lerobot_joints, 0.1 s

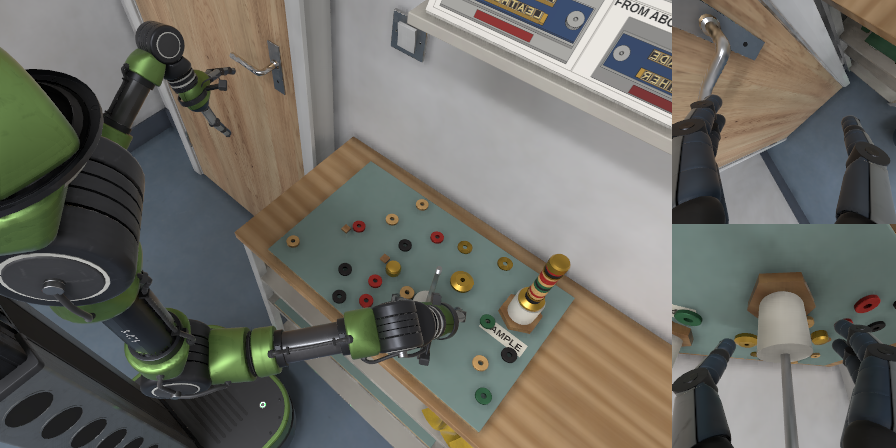R joints 38 -8 105 17 -49 -155, 480 -409 880, 46 33 -83, -57 82 1, 110, tips 0 -64 146, 12 62 147, -12 62 147. L joints 9 0 120 18 -116 28, 530 258 997, 64 10 -76, -61 -53 -59, 126, tips 0 75 145, 12 -74 147, -12 -74 147. Torso joints 702. Base. Camera 80 -552 1775, 39 39 -83, 68 -73 -2
{"right_j1.pos": 38.3, "right_j2.pos": -8.4, "right_j3.pos": 104.5, "right_j4.pos": 17.3, "right_j5.pos": -48.7, "right_j6.pos": -155.5, "right_grip.pos": 87, "right_thumb_x.pos": 0.0, "right_thumb_y.pos": -64.4, "right_thumb_z.pos": 146.2, "right_index_x.pos": 11.5, "right_index_y.pos": 62.4, "right_index_z.pos": 147.0, "right_middle_x.pos": -11.5, "right_middle_y.pos": 62.3, "right_middle_z.pos": 147.0, "left_j1.pos": 8.6, "left_j2.pos": -0.2, "left_j3.pos": 120.5, "left_j4.pos": 17.9, "left_j5.pos": -115.5, "left_j6.pos": 28.1, "left_grip.pos": 100, "left_thumb_x.pos": 0.0, "left_thumb_y.pos": 75.2, "left_thumb_z.pos": 145.4, "left_index_x.pos": 11.5, "left_index_y.pos": -74.1, "left_index_z.pos": 146.5, "left_middle_x.pos": -11.5, "left_middle_y.pos": -74.1, "left_middle_z.pos": 146.5, "t1.pos": 701.9, "forward.pos": 0.0, "left.pos": 0.0, "turn_left.pos": 0.0}

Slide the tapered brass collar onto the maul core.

{"right_j1.pos": 38.5, "right_j2.pos": -8.9, "right_j3.pos": 113.5, "right_j4.pos": 13.1, "right_j5.pos": -57.3, "right_j6.pos": -151.2, "right_grip.pos": 73, "right_thumb_x.pos": 0.0, "right_thumb_y.pos": -54.4, "right_thumb_z.pos": 146.2, "right_index_x.pos": 11.5, "right_index_y.pos": 51.4, "right_index_z.pos": 147.0, "right_middle_x.pos": -11.5, "right_middle_y.pos": 51.3, "right_middle_z.pos": 147.0, "left_j1.pos": 8.7, "left_j2.pos": -0.2, "left_j3.pos": 120.5, "left_j4.pos": 17.9, "left_j5.pos": -115.5, "left_j6.pos": 28.1, "left_grip.pos": 100, "left_thumb_x.pos": 0.0, "left_thumb_y.pos": 75.2, "left_thumb_z.pos": 145.4, "left_index_x.pos": 11.5, "left_index_y.pos": -74.1, "left_index_z.pos": 146.5, "left_middle_x.pos": -11.5, "left_middle_y.pos": -74.1, "left_middle_z.pos": 146.5, "t1.pos": 702.0, "forward.pos": 0.1, "left.pos": 0.0, "turn_left.pos": 0.0}
